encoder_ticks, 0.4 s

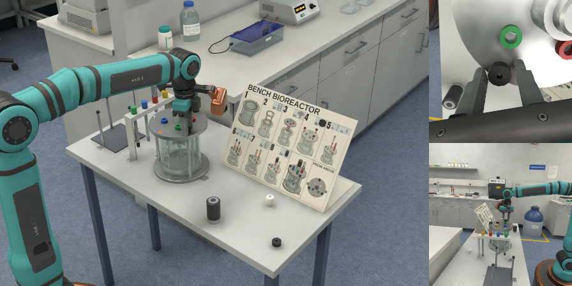R joints -15 -3 103 0 80 62, 602 144 203, 0 0 -100, 73 68 0, 35. Camera -20 -1125 1072, 41 73 -55, 86 -51 -3
1878,2009,3221,2046,2962,2754,35

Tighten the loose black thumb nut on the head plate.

1877,2009,3220,2044,2962,2051,35
